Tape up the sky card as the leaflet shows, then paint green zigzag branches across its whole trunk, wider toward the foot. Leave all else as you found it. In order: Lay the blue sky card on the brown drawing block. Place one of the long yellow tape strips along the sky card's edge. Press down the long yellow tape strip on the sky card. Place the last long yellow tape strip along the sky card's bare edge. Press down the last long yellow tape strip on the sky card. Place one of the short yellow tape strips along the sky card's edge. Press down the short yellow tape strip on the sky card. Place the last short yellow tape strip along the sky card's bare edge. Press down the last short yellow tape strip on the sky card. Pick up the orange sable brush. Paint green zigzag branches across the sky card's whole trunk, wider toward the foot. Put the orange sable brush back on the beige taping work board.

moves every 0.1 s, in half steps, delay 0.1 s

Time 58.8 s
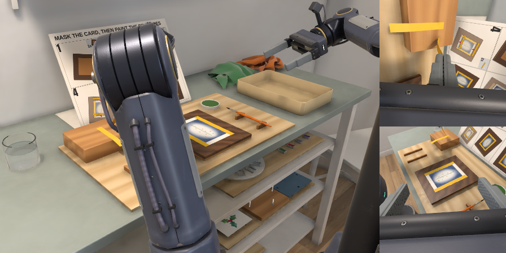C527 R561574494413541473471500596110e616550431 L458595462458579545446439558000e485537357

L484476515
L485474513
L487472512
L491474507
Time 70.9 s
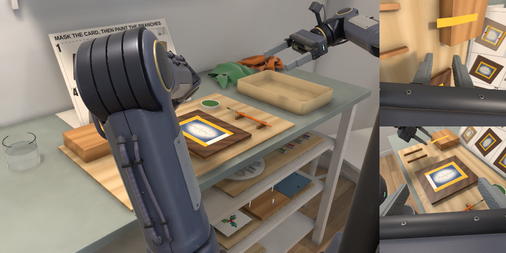C527 R561574494413541473471500596110e616551431 L472607449456573552453432556030e483536347

L450540477529490527500
L465532487523498521500
L479518491514500513500
L491508496
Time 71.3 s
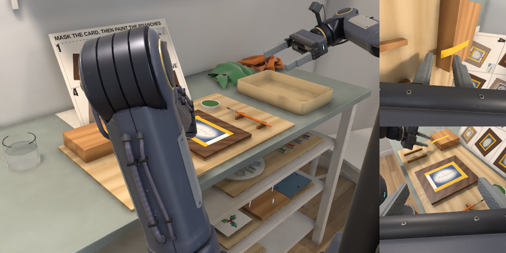C527 R561574494413541473471500596110e616551431 L463615444442555560462416539030e484536347

L497500497502500501500
hold
hold
hold
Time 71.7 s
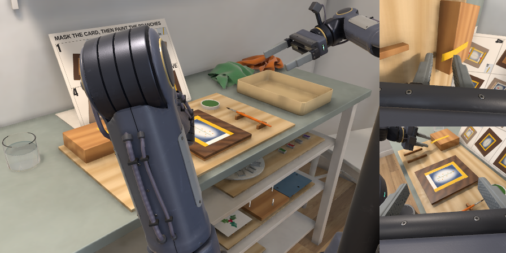C527 R561574494413541473471500596110e616551431 L462615444441553561463415538030e484536348

L493500510500502500500
L485500521500504500500
L483500521
L486500516
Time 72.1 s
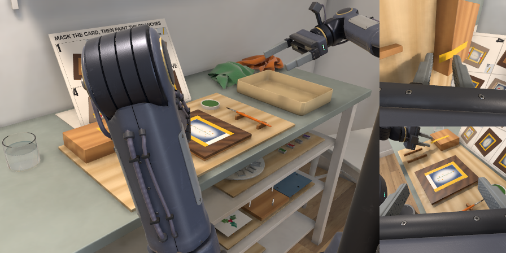C527 R561574494413541473471500596110e616551431 L460616447442553562463415539030e484536349

L491500511
L493498506
hold
hold
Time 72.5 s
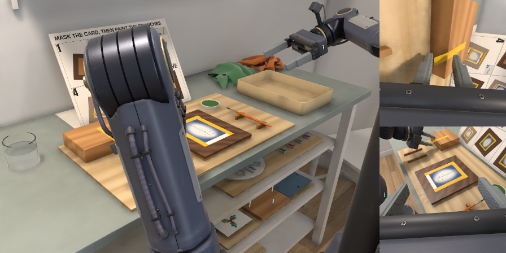C527 R561574494413541473471500596110e616550431 L458616449442553562463415539030e484536352

hold
L499500498501500502470
hold
L499500498500500500500
hold
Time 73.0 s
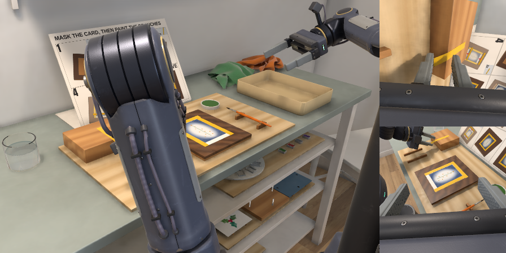C527 R561574494413541473471500596110e616550431 L458616449442553562464415539021e484536352

hold
hold
L498492501497500497500
L496482501491500492500
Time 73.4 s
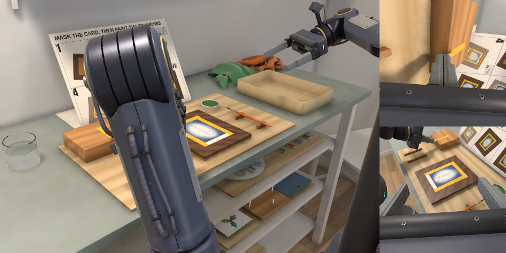C527 R561574494413541473471500596110e616550431 L458616449442553562464415539000e484536352

L491466507485500485500
L486454510477498477500
L485442513472500475500
L485438513472500475500
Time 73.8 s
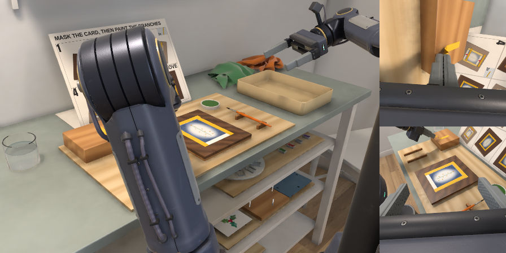C527 R561574494413541473471500596110e616550431 L456608451449567553454426549000e483536349

L489444512479502479500
L494464508488502487500
L497482503
L498492501
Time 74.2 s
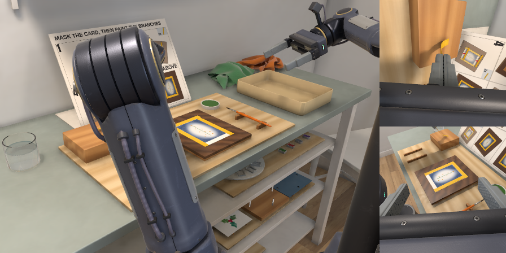C527 R561574494413541473471500596110e616550431 L454599454458579545446439558000e481537350

L496492501
L496492501
L496490501
L497488503
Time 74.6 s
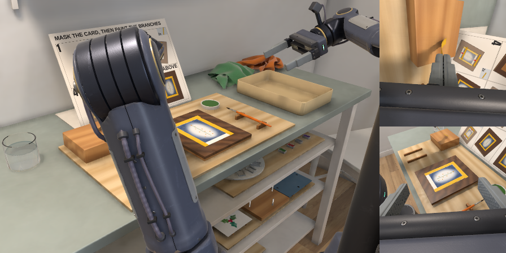C527 R561574494413541473471500596110e616550431 L453598454458579545446439558000e481537351

L493486506
L490484509
L488482510
L487480512
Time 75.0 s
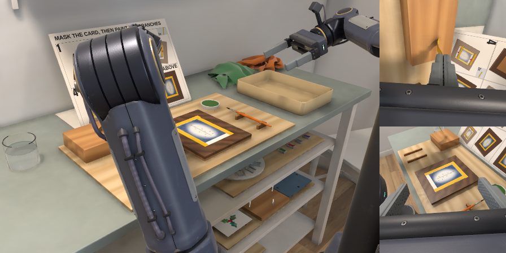C527 R561574494413541473471500596110e616550431 L452595456458579545446439558000e481537352

L485476515
L483474513
L485472513
L490474507
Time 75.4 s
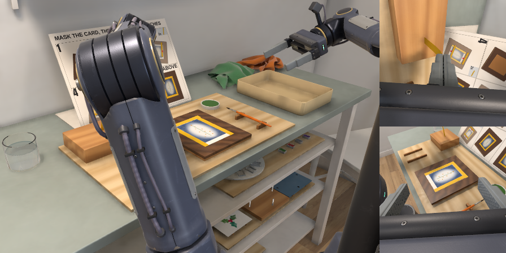C527 R561574494413541473471500596110e616550431 L449590459458579545446439558000e481538354

L502480508500504500500
L525488514500516500500
L549496526500528500500
L572498534502538501500
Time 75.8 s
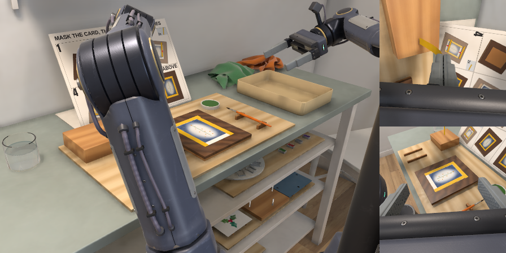C527 R561574494413541473471500596110e616550431 L451587462462579547450439562000e481538356

L591498543502544499500
L609498546500550500500
L622500548500556500500
L629500544502558499500
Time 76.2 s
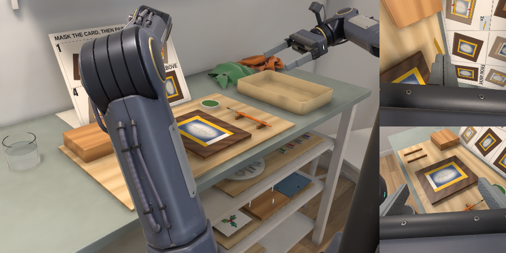C527 R561574494413541473471500596110e616550431 L471587471478579557473439574000e481539358

L633504537502558499500
L638506525500560500500
L635510513500562500500
L627512501500562500500
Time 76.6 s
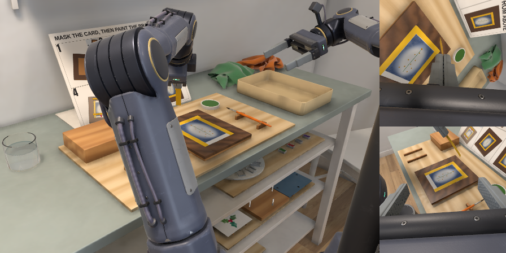C527 R561574494413541473471500596110e616550431 L498588479503579561505439579000e481540365

L616514492501560498500
L602516485501558498500
L587514484501554498500
L573514487500550500500
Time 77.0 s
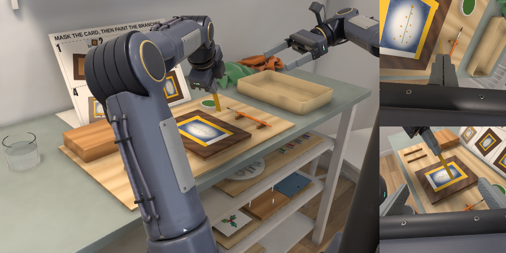C527 R561574494413541473471500596110e616550431 L521592478529579555537438570000e479543370

L560510493500544500500
L550508500500540500500
L536504502500530500500
L517502501499516498500
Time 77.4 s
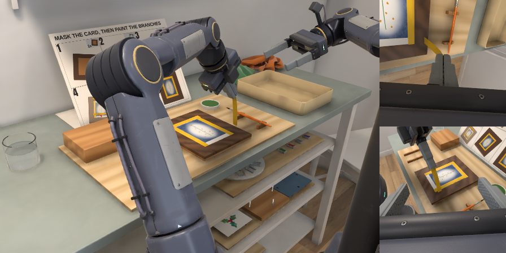C527 R561574494413541473471500596110e616550431 L533594477543579544556439556000e478547378

hold
hold
hold
L485514485500498500500
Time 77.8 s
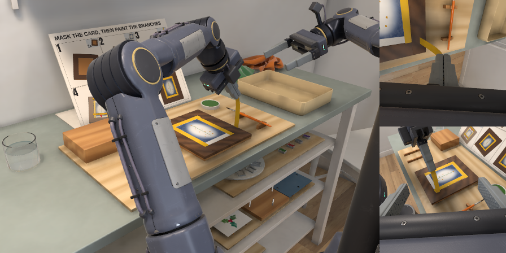C527 R561574494413541473471500596110e616550431 L535594477546579541558438553000e477549381

L470530473
L461534465
L463526465
L463524465
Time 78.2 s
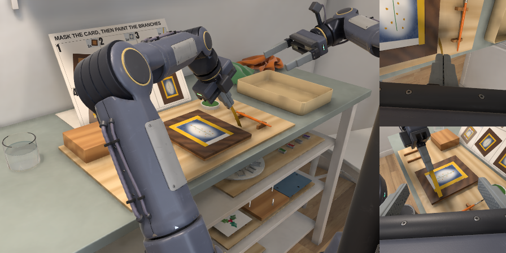C527 R561574494413541473471500596110e616550431 L529599473546579542558438554000e474548376

L463526465
L466528468
L468530469
L471532471
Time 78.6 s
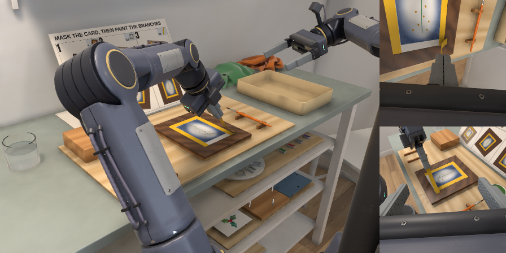C527 R561574494413541473471500596110e616550431 L522605466546579542558438554000e469547369

L473536472
L476540476
L482542480
L488536487
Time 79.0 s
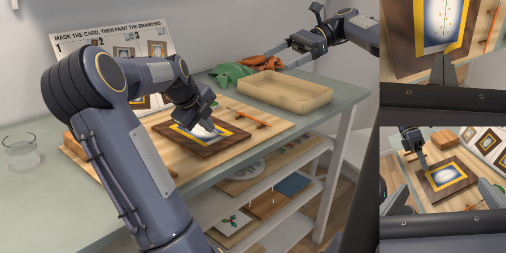C527 R561574494413541473471500596110e616550431 L517613461546579542558438554000e466547365

L496526493
L499516498501498502500
L499512498
L499508496
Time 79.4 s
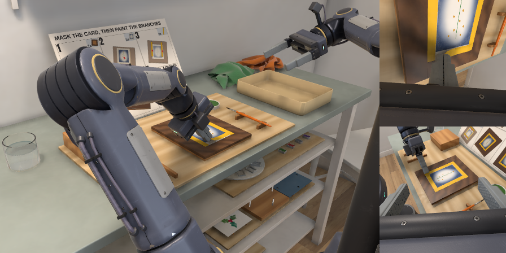C527 R561574494413541473471500596110e616550431 L516618460545579542558439554000e465548365

L497506497
hold
L499502498
hold
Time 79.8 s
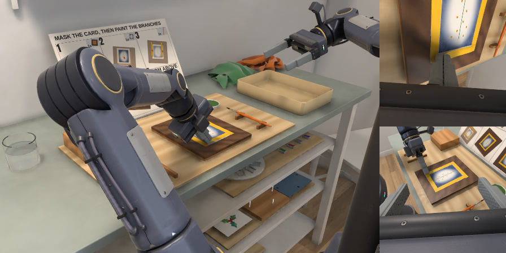C527 R561574494413541473471500596110e616550431 L516619460545579542558439554000e465548365

hold
hold
L499498498502500499514
L499498498502500499508
